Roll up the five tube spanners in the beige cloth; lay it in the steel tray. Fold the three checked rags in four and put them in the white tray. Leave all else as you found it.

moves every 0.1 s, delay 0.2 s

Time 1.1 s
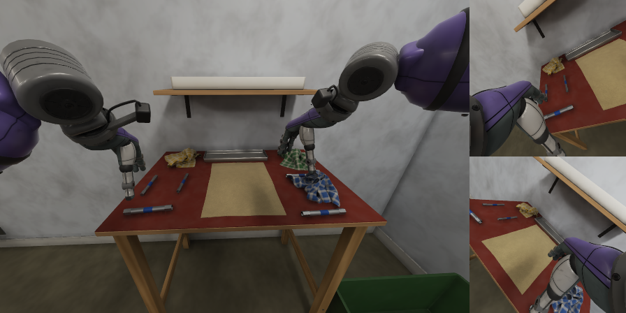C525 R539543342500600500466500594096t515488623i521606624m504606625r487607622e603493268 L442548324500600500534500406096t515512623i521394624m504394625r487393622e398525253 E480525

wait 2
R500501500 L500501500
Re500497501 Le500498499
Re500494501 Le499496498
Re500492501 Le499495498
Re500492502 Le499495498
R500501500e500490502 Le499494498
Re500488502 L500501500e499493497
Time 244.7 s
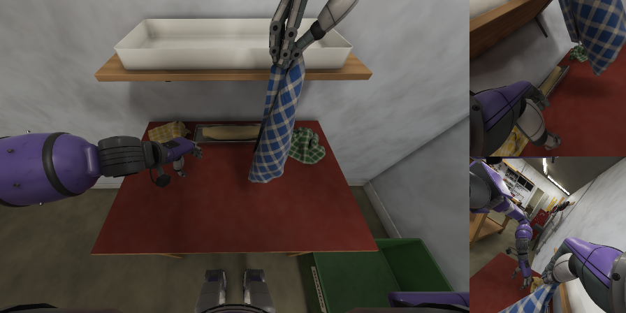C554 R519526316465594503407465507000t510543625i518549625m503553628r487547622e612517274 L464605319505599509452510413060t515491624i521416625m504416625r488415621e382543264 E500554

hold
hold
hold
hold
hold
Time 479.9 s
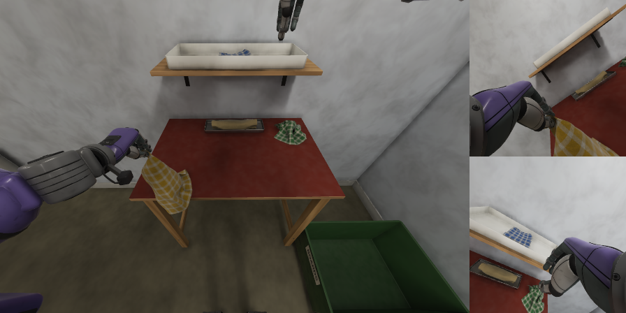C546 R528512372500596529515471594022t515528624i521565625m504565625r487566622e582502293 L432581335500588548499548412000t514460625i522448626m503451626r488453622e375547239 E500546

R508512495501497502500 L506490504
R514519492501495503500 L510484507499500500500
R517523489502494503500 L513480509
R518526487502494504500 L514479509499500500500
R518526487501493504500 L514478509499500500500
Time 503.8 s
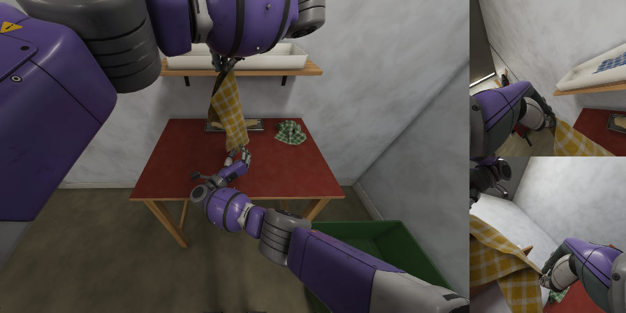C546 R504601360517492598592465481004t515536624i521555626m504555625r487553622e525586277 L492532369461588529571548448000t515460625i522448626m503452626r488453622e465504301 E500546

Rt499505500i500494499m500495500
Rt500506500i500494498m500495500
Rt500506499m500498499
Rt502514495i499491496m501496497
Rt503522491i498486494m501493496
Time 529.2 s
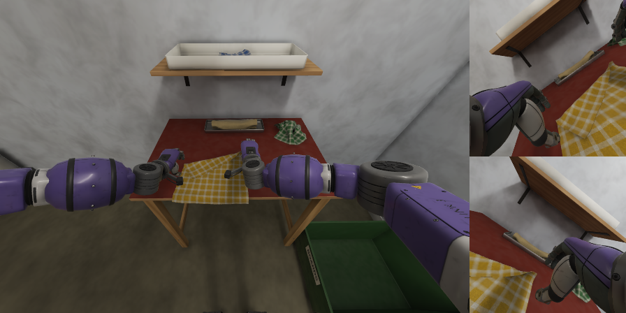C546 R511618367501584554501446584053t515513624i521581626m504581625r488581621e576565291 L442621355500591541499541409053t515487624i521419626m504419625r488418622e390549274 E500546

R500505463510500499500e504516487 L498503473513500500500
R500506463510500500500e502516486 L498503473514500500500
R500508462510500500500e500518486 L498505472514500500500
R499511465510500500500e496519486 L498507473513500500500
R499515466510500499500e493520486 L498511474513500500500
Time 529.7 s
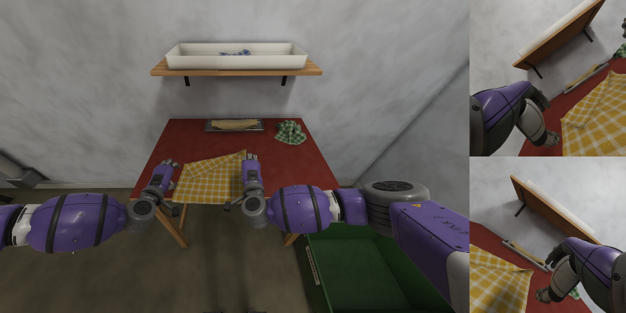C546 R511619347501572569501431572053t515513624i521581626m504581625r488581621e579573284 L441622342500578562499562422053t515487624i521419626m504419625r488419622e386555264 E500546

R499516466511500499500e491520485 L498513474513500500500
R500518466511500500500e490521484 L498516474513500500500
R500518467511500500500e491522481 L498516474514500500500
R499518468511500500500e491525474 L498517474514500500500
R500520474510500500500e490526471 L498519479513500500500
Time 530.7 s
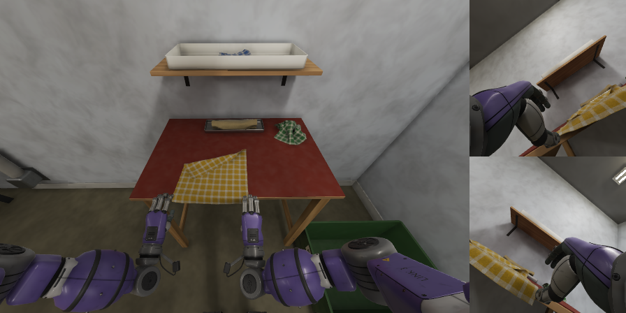C546 R510637318501540592501408540053t515513624i521581626m504581625r488581621e569596263 L439637319501541591499591459053t515487624i521419626m504419625r487419622e398579258 E500546

R501512502 L499512503503499500500
hold
hold
L500500500
R500500502t500503500i500497500m500497500r500497500 L500500501t500497500i500503500m500503500r500503500
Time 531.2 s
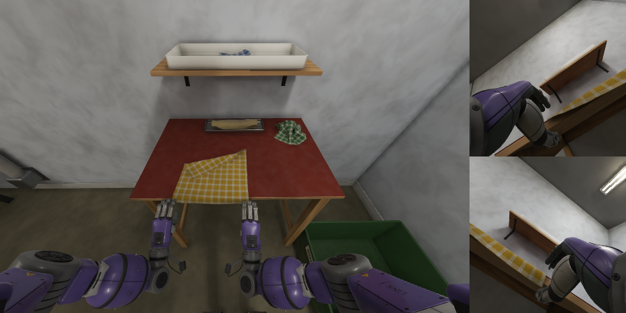C546 R510646319501531595501405531053t515513624i521581626m504581625r488581621e559601258 L439646321502531595500595469053t515487624i521419626m504419625r487419622e409589257 E500546

R500501506t500504500i500498500m500499500 L501499505t500491500i500508500m500508500r500508500
R500501511t501511499i500494499m500497499 L502498510t500488500i500512500m500512500r500512500
R500501515t500502500i500498500m500499500 L503498513t500489500i500511500m500511500r500511500
R500502517t500499500m500499500 L501499514t500496499i500503499m500501499r500506500
R500502517 L500500514t500501500i500502500m500502500
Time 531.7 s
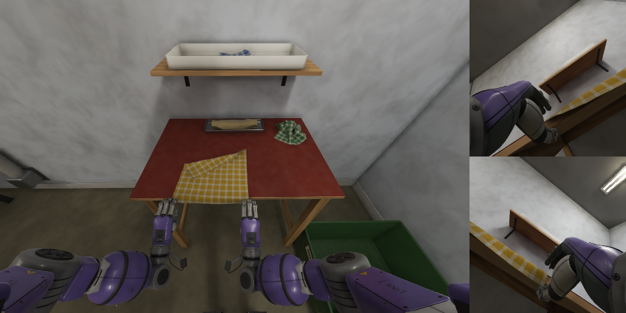C546 R510647322501531595501405531044t515519624i521577625m504579625r488579621e559600259 L440645324501531595500595469035t515478624i521428626m504428625r487428622e409588258 E500546

R500500515 L500500512t500498500i500502500m500502500r500501500
R500499513 L501501508t500495499i500505499
R500498511 L500502505t500500501i500502500m500501500
R500498507 L500502502t500499500i500502500m500501500
R500497504 L500502501t501492498i500505499m500503499r500506500
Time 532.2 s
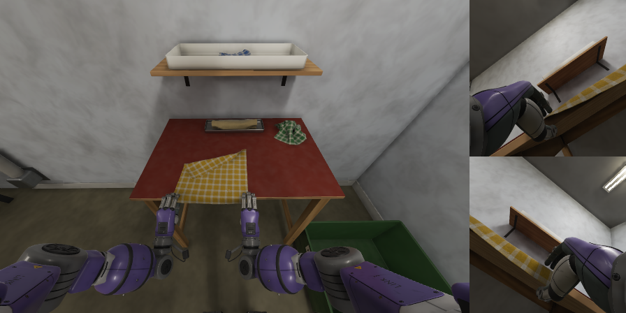C546 R510647330501531595501405531047t515516624i521578626m504578625r488578621e556600261 L440646330501531595500595469024t515473624i521434625m504433625r488432622e411589260 E500546

R501496501 Lt500498500i500501500m500501500r500502500
R501495500 Lt500501501i500499500r500499500
R500494498 L500501498
R499493498 L500500496
R500492497 L500500495
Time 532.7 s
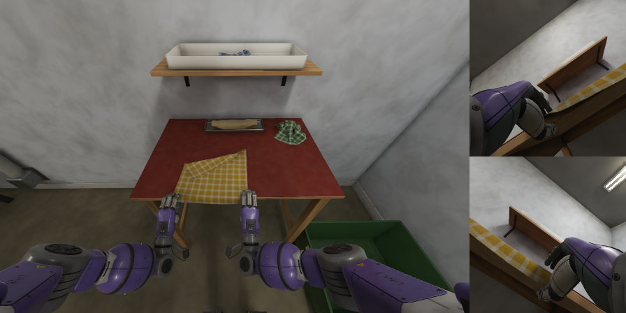C546 R510645331501532595501405532047t515516624i521578626m504578625r488578621e557599263 L440646330501531595500595469024t515472624i521433625m504433625r488434622e412589261 E500546

R500492497 L500500494m499501500
R500493497 L500501495
R500494497 L500501496
hold
L500500499m500501499
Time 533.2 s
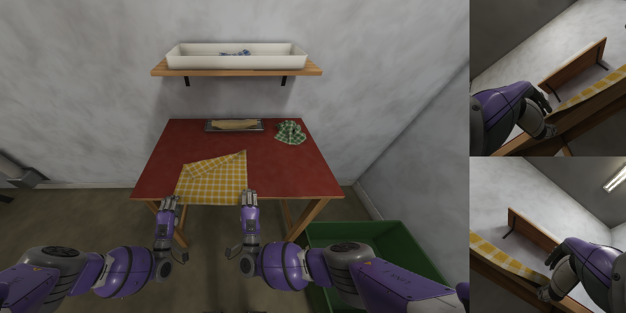C546 R510641330501532595501405532047t515516624i521578626m504578625r488578621e561598263 L440646328501531595500595469026t515474625i521433625m503433626r487432622e411589260 E500546

hold
Lm501501499
Lm501500500
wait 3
Rt500505500i500495500m500495500r500495500 L500499500t500494499i500505500m500504500r500506500
R500500499 L500497500
R500501498i500494500m500495500r500495500 L500496501t500494500i500505500m500505500r500506500
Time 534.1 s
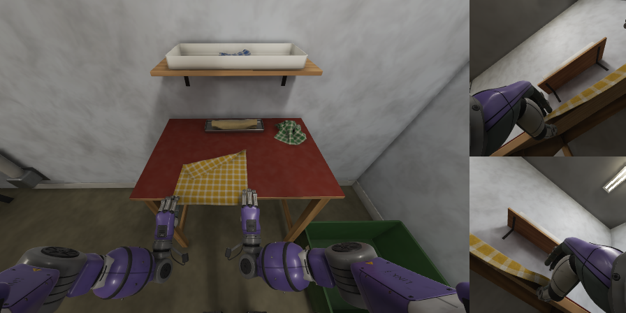C546 R510641329501531595501405531047t515516624i521577626m504578625r488578621e562598263 L440646327501531595500595469025t515474625i521433625m504433625r487432622e411589259 E500546

R500501498t500504500i500494500m500495500r500495500 L500497501i500505500m500505500r500506499
R500501498t500504500i500494500m500495500r500495500 L500497501t500497500i500505500m500505500r500506500
Rt500504500i500494500m500495500r500495500 L500496500t500496500i500505500m500505500r500506500
R500501499t500504500i500494500m500495500r500495500 L500496500t500495500i500506500m500505500r500505500
R500500499t500504500i500494500m500495500r500495500 L500497501i500506500m500505500r500506500
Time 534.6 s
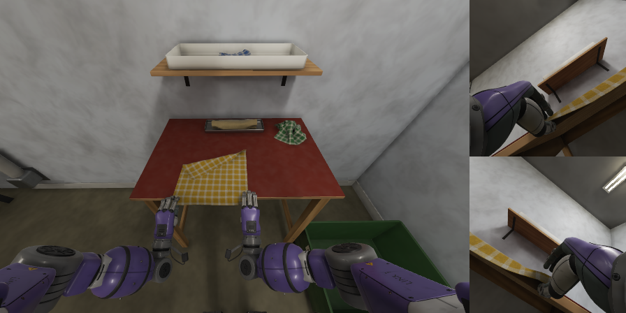C546 R510641328501532595501405532031t515523624i521568626m504570625r488570622e562598263 L440644327501531595500595469011t515467624i521441626m504441625r487443622e410588260 E500546

R500501498t500504500i500494500m500495500r500495500 L500498501t500495500i500506500m500505500r500506500
R500501498t500505500i500494500m500495500r500495500 L500498501t500495500i500506499m500505500r500506500
Rt500505500i500494500m500495500r500495500 L500499500t500494500i500507499m500506500r500505500
R500500499t500505500i500494500m500495500r500495500 Lt500492499m500507499
R500502498t500505500i500493500m500495500r500495500 Lt500495499i500503499m500503499
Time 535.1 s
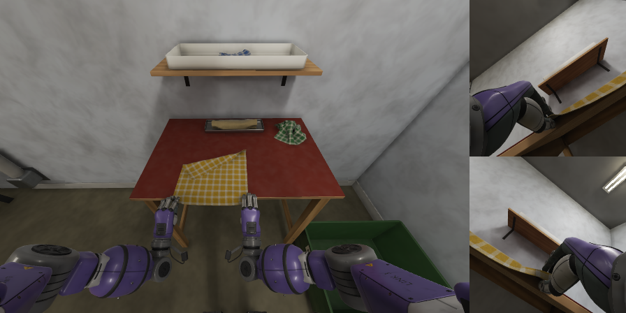C546 R510641328501531595501405531017t515529624i521559626m504562625r488562622e562598262 L440643328501531595500595469001t515463625i521447626m504446626r487451622e408587260 E500546

R500503498t500505500i500493499m500495500r500495500 Lt501485495i499507497m500506497
R500503499t500505500i500492499m500495500r500495500 Lt502477491i498512495m500508495
R500503500t500507500i500492498m500495500r500495500 Lt502471489i498514494m501510495
R500503499t501503499i500496499m500495500r500495500
Rm500494500r500495500
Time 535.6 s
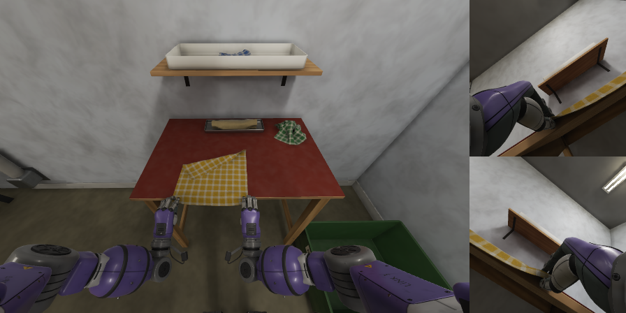C546 R510642327501531595501405531008t514532625i522554627m504555626r488555622e561598262 L440643328501531595500595469000t515463626i520450625m503447627r487453622e408587260 E500546

Rm500494500r500495500
Rt501508499i499496499m500499499r500496500
Rt501516496i499491497m500499498
Rt502524492i498487495m501497497
Rt502524491i498486494m501494497
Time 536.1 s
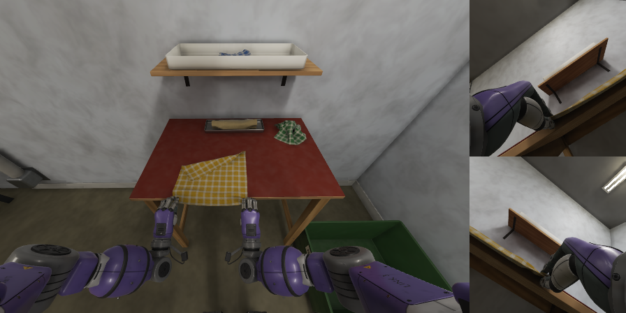C546 R510643327501531595501405531000t515536625i521550625m504550626r487548622e561599261 L440643328501531595500595469000t513463626i519450625m505448626r487453622e408587260 E500546

Rt503522491
Ri499484493
hold
hold
Ri494488494m500496498
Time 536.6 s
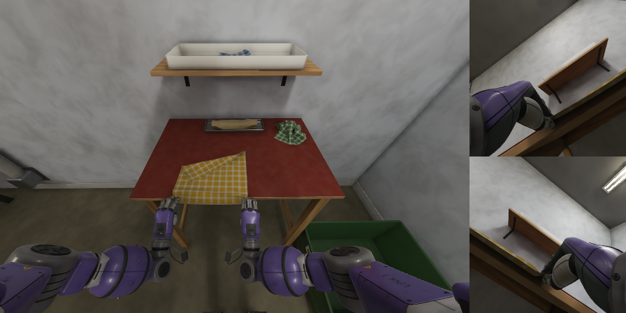C546 R510643327501531595501405531000t514541624i523550626m505547624r487547622e561599261 L440643328501531595500595469000t513463626i519450625m505448626r487453622e408587260 E500546

Ri493489495
hold
Ri499486494
hold
hold
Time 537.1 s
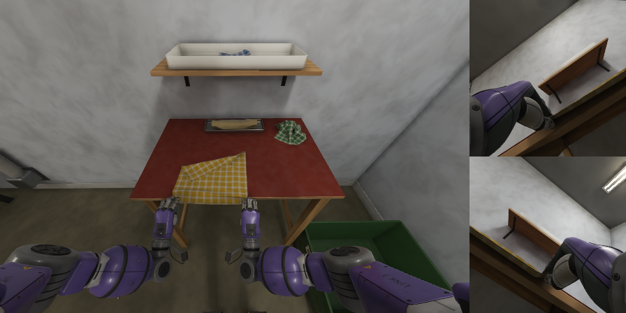C546 R510643327501531595501405531000t510543623i517550625m504550625r487547622e561599261 L440643328501531595500595469000t513463626i519450625m505448626r487453622e408587260 E500546

R500494501499500500500e506496507 L500494501498500500500e493493505
R499486503497500500500 L500486502496500500500
R499476505494500499500 L500476504494500500500
R499470505492500500500 L501470504493500500500
R500468505491500500500 L501468504492500500500
R499471504491500500500 L501470504490500500500
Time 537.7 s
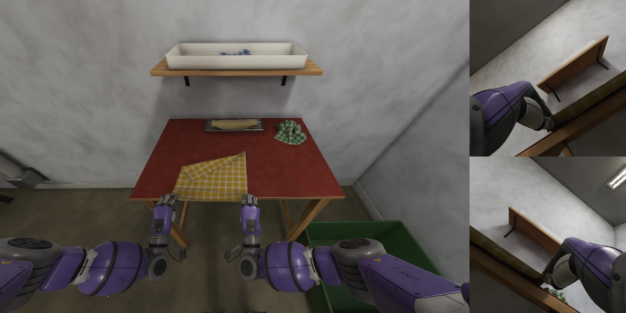C546 R510636328501537593500407537000t510543623i518550625m504550625r487547622e566596264 L441636328501538593500593462000t514463626i519450625m505449626r487453622e402581261 E500546

R499472505490500500500i502485494 L500471504489500500500e477470499
R500472505489500500500e518485510 L500472504489501500500t504472488e479470498
R501473505489500500500e516484510 L500474504489501500500e482472496
R500473504489500500500e513485509 L500474505489500500500
R500473504488500500500 L500473505489500500500
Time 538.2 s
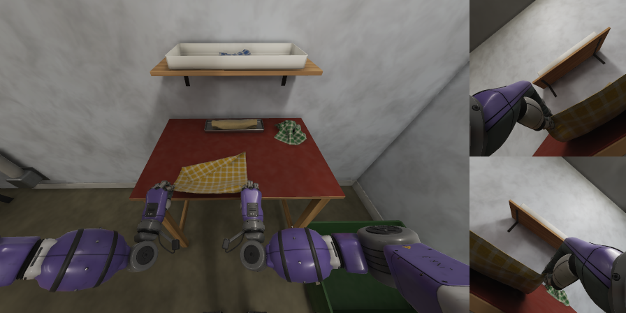C546 R510623330501552585501415552000t510543623i518549625m504550625r488547622e578588269 L441623330501553585499585447000t514463626i519450625m505450626r487453622e389566260 E500546

R500475504488500500500 L500474505488500500500
R500473505489500500500 L500473505488500500500
R500473505489500500500 L500473504488500500500
R500473504488500500500e504485513 L500473503489501500500
R500473503488500500500e503485514 L500473502489501500500
